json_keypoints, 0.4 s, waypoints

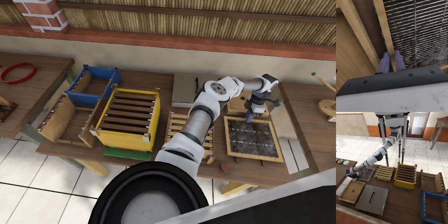R 558 -551 25, -19 8 -98, -90 37 21, 16. Base. Head -15 54. Camera 240 -18 709, 56 -15 -81, -26 -97 0
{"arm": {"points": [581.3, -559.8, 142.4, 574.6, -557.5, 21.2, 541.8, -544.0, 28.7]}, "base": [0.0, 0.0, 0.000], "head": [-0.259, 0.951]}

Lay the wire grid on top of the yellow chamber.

{"arm": {"points": [509.2, -530.0, 220.6, 543.4, -543.8, 105.9, 525.3, -536.4, 101.4]}, "base": [0.0, 0.1, 0.000]}
